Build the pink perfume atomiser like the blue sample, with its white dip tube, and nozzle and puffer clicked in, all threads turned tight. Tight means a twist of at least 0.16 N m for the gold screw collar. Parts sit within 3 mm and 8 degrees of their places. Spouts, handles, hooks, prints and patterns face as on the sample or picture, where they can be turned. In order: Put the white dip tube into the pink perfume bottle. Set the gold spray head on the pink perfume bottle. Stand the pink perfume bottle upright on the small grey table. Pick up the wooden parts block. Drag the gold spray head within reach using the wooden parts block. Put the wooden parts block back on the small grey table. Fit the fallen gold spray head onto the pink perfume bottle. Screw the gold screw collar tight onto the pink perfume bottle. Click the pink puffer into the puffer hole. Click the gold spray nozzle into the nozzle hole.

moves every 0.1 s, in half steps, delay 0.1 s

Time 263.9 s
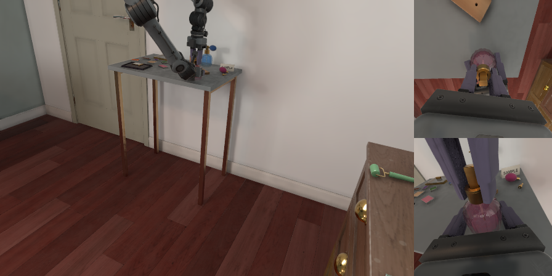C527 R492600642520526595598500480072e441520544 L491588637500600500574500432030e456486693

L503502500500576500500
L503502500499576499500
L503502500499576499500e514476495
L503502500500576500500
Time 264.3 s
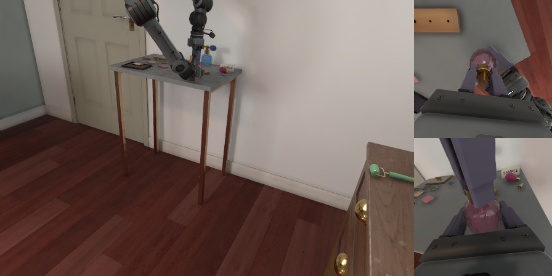C527 R493600642520526595598500480072e441520544 L491588638499600500524500403030e458482692

L501502499499576499500
L501502499499576499500
L501502499500576500500
L501502499500576500500
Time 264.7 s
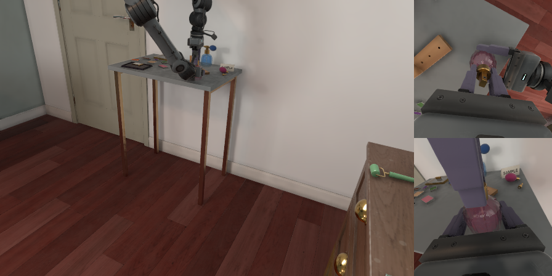C527 R493600642520526595598500480072e441520544 L491588638500600500467500406030e461478690

L501502499499576499500
L501502499499576499500
L501502499500578500500
L500502497500578500500
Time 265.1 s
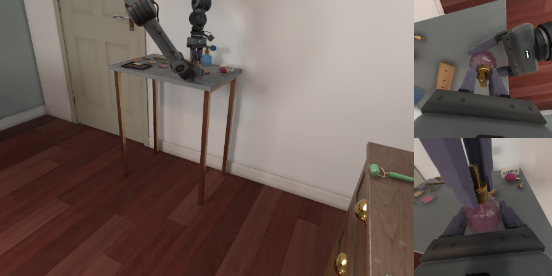C527 R493600642520526595598500480072e440520544 L492588638500600500420500439030e463473689

L500502497500578500500
R499500499500498500500 L500500500500488500500
hold
L500500503
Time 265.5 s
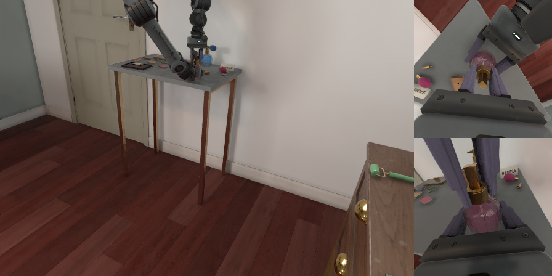C527 R493600642521526594598500478072e440520544 L492588637500600500406500466031e465471687

hold
hold
L500500503500512500500
L500500503500528500500
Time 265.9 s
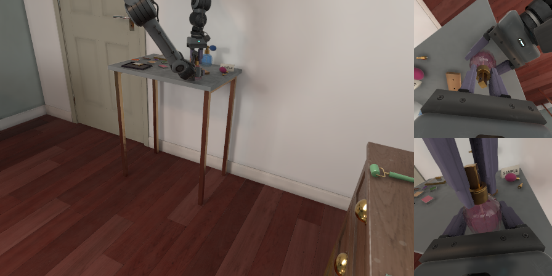C527 R492600642520526594598500479072e440520544 L492588637500600500408500461030e464472688

L500500500500538500500
L500500500500542500500
L500500500500540500500
L499500501500536500500
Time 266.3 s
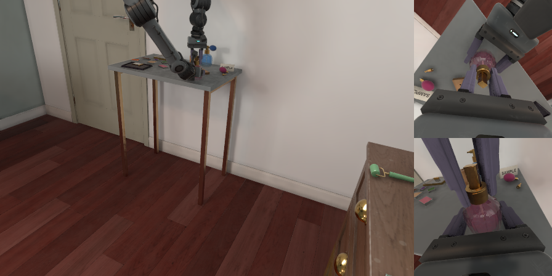C527 R493600642522526594597500477072e440520544 L492588638500600500401500486031e465470687

L499500499500524500500
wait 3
R497500500500496500522
hold
hold
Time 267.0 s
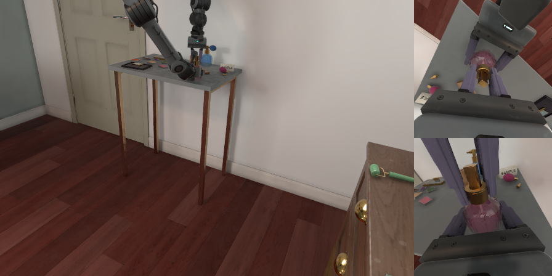C527 R493600642523526594597499477072e440520543 L492588638500600500400500498030e466469686

hold
hold
hold
hold
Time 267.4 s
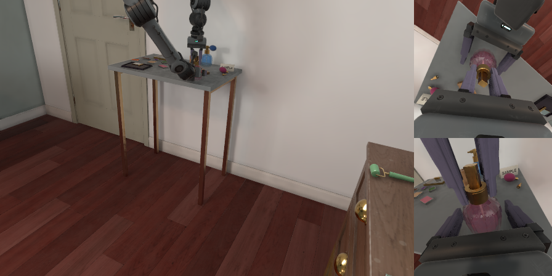C527 R493600642521526594598499478094e440520544 L492588637500600500400500500030e466469686

hold
L501498501
L500494500500498500500
L500494500500482500500
L503496500500462500500
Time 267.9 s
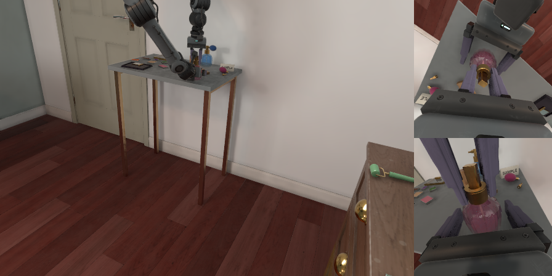C527 R492600642521526594598500479094e440520544 L491588637500600500400500494030e466469686

L501498501500434500500
L500496500500410500500
L499496499500402500500
L499498499500400500500e488520511
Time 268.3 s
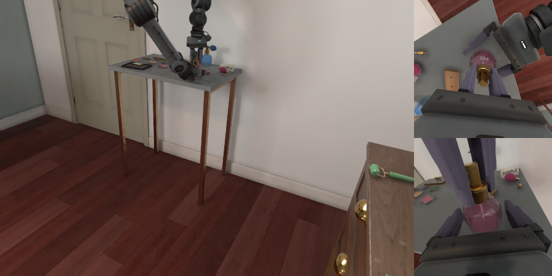C527 R492600642521526594598500479094e440520544 L491588638500600500423500437030e463474689

L500498500500398500500
L501496499500398500500
L500498500500398500500
L501498499500400500500
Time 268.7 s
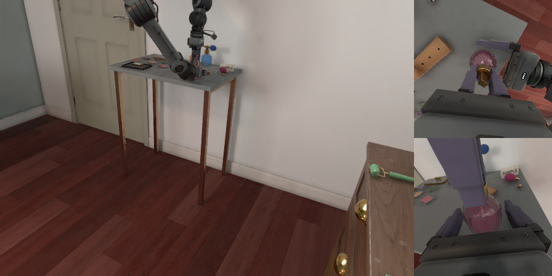C527 R492600642521526594598500479094e440520544 L491588637500600500490500400030e460480691

L501498499500400500500
L501498499500398500500
L500498500500398500500
L501496499500398500500
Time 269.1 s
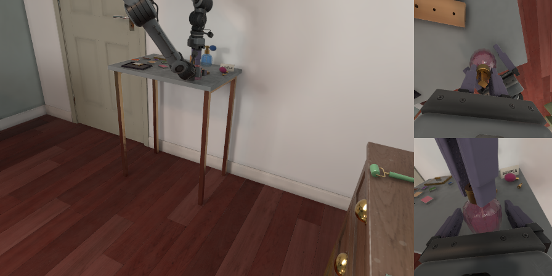C527 R492600642521526594598500479094e440520544 L491588637500600500555500417030e457484692

L501496499500398500500e490516501
L501498499500404500500
L503498500500428500500
L500498500501454501500
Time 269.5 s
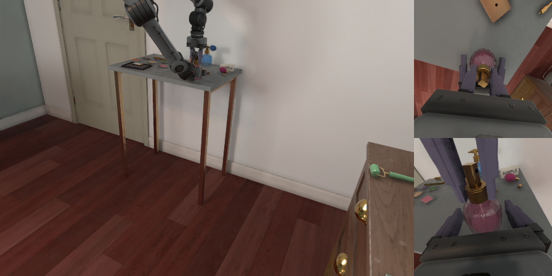C527 R493600642521526594598499479094e440520544 L491588637500600499597500476030e454489693

L500500500500478500500
L501502499
L500500500500500500500
hold
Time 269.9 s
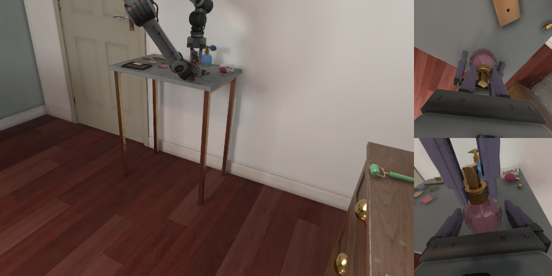C527 R492600642521526594598500479094e440520544 L491588637500600500600500490030e453491693

hold
R498490486 L500500500500500500513
R496480469
R494470454
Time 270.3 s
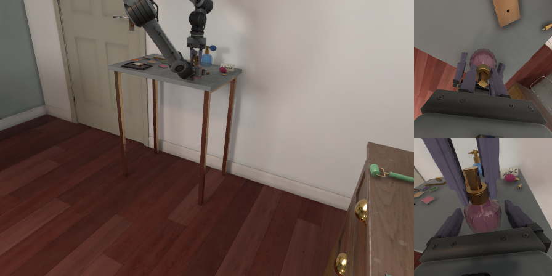C527 R492599640521526594598499479094e441520541 L491588637500600500600500490030e453491693

R491456457
R493436471
R496418487 L500496500
R500406500 L501484501
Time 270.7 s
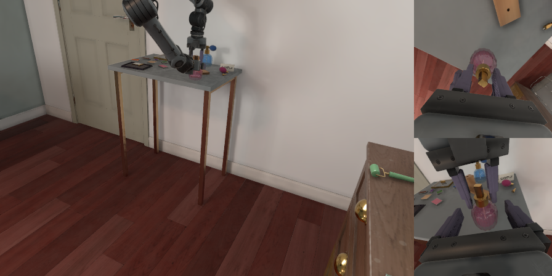C527 R491585632521526594598499478094e446515517 L491588637500600500600500490043e453491693

R501404501 L501466501
R499404501 L501448501e509472513
R499408501 L500434500e519450515
R501428501 L500424500e528430515
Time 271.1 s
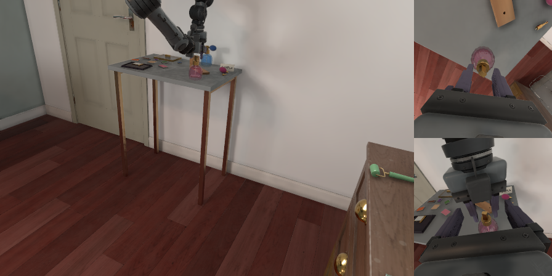C527 R490566632521526594598499478094e450509507 L492579637500600500600500490043e454487695

R501452501 L500422500e528422513
R499476501 L499438501e522432507
L499458501e514452503
L499478501e507474502
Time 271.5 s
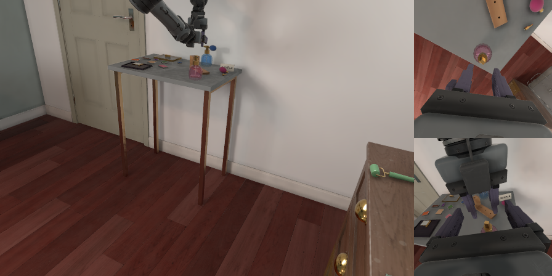C527 R491557632521526594598499479094e452505503 L492564637500600500600500490043e459472697

hold
hold
hold
hold
R503496473496514504500 L512520492504476502500e515496475
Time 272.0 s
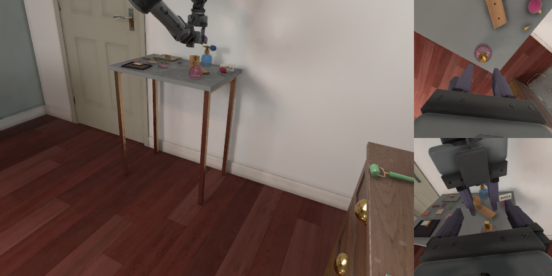C527 R491557632521526594598499479094e452505503 L491563637500600500600500490043e460468698

R507494445491530508500 L526540484508450503500e528506445
R509492418490542509500 L537552472510430505500
R510490410488550511500 L539562472512418508500
R509490406487552512500 L541566474514414506500
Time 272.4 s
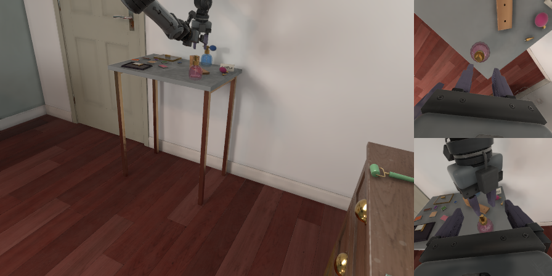C527 R492556621538532587591502459094e446504493 L497570634497600504597502524043e465471687

R509488403487554512500 L539562472515416505500
R507488401487554512500 L531550477511432503500
R507490401487552512500 L522534485507454502500
R507490401485552511500 L513516496504476502500
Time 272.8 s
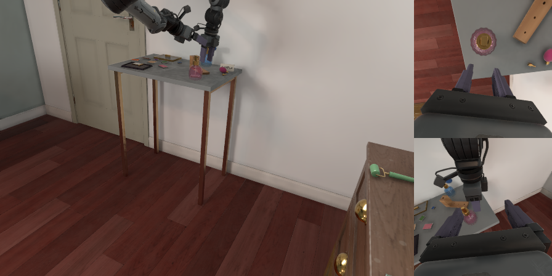C527 R493553599565545562567504426094e435504482 L505583628487599509566501575043e467481665

R506490403485552511500
R502492425490542509500
R501494450493528507500
R504496475494514503500 L500500500
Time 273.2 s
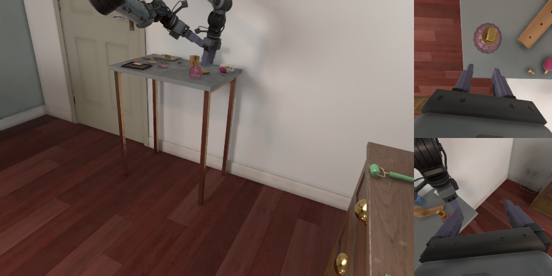C527 R494551579577556531536501407094e429506480 L506585627485598510557500582043e467483660

R503500492
R501500501500502500500
hold
R501500501
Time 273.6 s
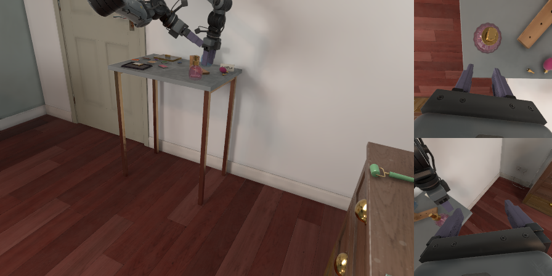C527 R494551576578558524530499405094e429507480 L506585627486598510557500582043e467483660

B501500501
B508502507
B521507519
B534512532
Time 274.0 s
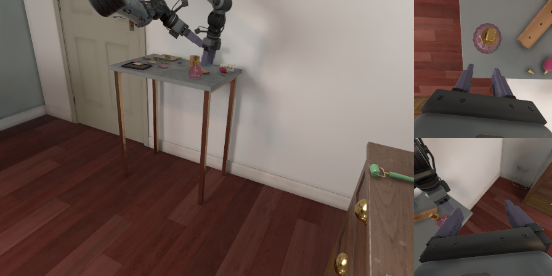C527 R496551578578558525531499405094e436507483 L507586629485598509556501583043e469483664

B545516543
B552518549
B554518550
B551517547
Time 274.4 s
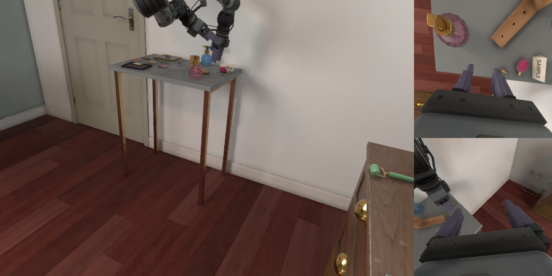C527 R515551599574557534542499409094e463507496 L520586651484598508546500589043e476483679

B543515541
L496502498 B532512531
B518506518
hold
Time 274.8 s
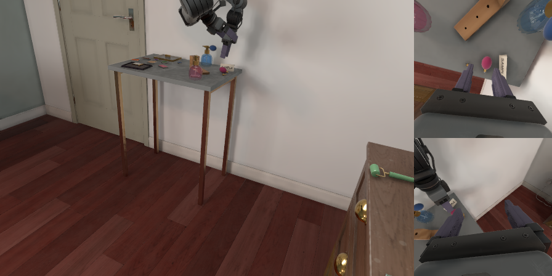C527 R533550625570557543553499415094e493507515 L531585677484598506535500594043e484483699

hold
hold
hold
hold
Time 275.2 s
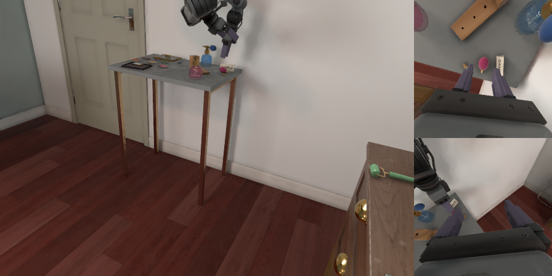C527 R533551626569558544554499416094e495507517 L531586678483598505534501594043e484483700

hold
hold
hold
hold
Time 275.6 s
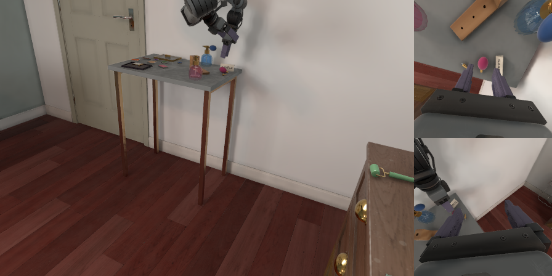C527 R533551626569558544554499416094e495507517 L531585678483598506534500594043e484483700

hold
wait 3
R500486500 L501522501498500491500
R500470500 L501542501494500481500
R499466501 L497548503491500478500
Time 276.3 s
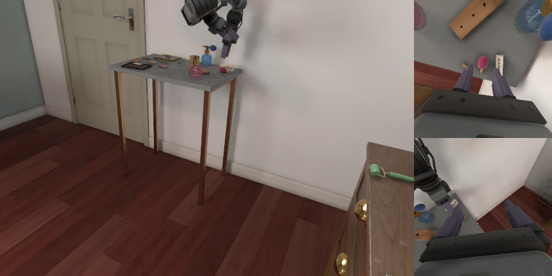C527 R533549626569557544554499416094e496507517 L531587678486599505534500594043e483484702

R499468501 L500542503492500480500
R501480499 L503526500496500487500
hold
L501500499
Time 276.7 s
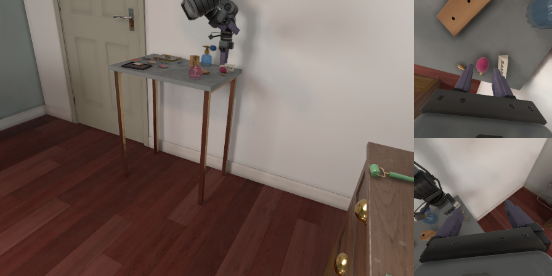C527 R533543626569558544554499416094e497505516 L531596679499600500534500594043e477489710

hold
hold
L500500500
hold
hold
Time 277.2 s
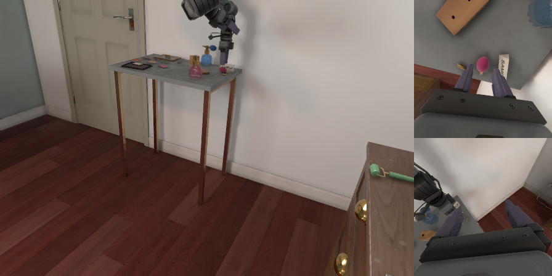C527 R533543626569558544554499416094e497505516 L531596679500600500534500594043e477489710

hold
L500516500
L500534500500502500500
L499540499
L500538500
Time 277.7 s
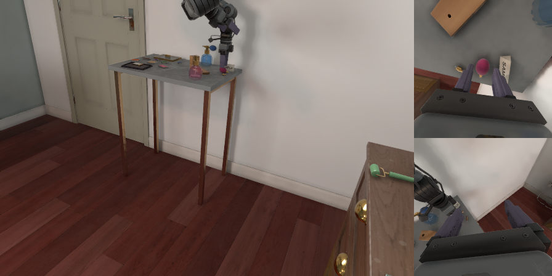C527 R533543626569558544554499416094e497505516 L531601679499600500535500594043e477490708

L501528501
L500518500
L500508500
hold
